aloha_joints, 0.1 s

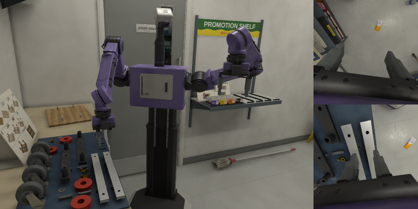R joints 140 -10 8 92 18 -55 -8, 533 -140 117, -1 0 -100, -55 83 0, 35. L joints 152 68 55 98 58 142 151, 436 392 358, 0 0 -100, 0 100 0, 94. Torso joints 780. Base. Camera 1354 279 550, -94 -21 -27, -22 97 2
[2.644, 1.192, 0.952, 1.702, 1.009, 2.481, 2.635, 1.00, 2.437, -0.179, 0.143, 1.605, 0.315, -0.961, -0.144, 0.38, 0.780, 0.000, 0.000, 0.000]

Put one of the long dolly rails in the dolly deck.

[2.645, 1.192, 0.952, 1.702, 1.009, 2.482, 2.635, 1.00, 2.187, -0.201, 0.114, 1.162, 0.351, -1.191, -0.044, 0.38, 0.779, 0.000, 0.000, 0.000]
